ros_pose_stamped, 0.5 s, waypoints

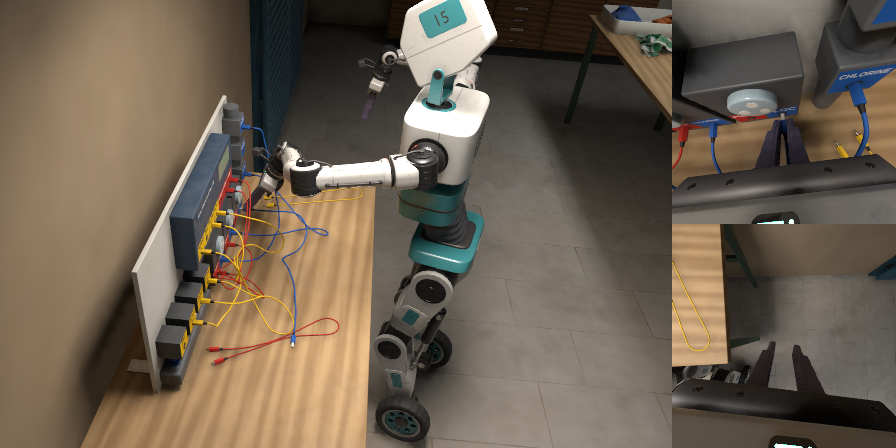R 415 -439 191, 25 2 -97, 10 -100 0, 32. L 621 166 73, 51 15 -85, 28 -96 0, 12. Base. Camera -196 1679 1274, 25 -76 -59, -93 -35 6
right_pose: {position: {x: 0.4151, y: -0.4394, z: 0.1911}, orientation: {x: -0.991, y: -0.049, z: -0.124, w: 0.006}}
right_gripper: {position: 0.0320}
left_pose: {position: {x: 0.6208, y: 0.1664, z: 0.0729}, orientation: {x: -0.951, y: -0.137, z: -0.273, w: 0.039}}
left_gripper: {position: 0.0118}
base: {forward: 0.0000, left: 0.0000, turn_left: 0.000}

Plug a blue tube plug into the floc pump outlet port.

left_pose: {position: {x: 0.6348, y: 0.1723, z: 0.0754}, orientation: {x: -0.948, y: -0.137, z: -0.285, w: 0.042}}
left_gripper: {position: 0.0000}
base: {forward: -0.0002, left: 0.0000, turn_left: 0.000}
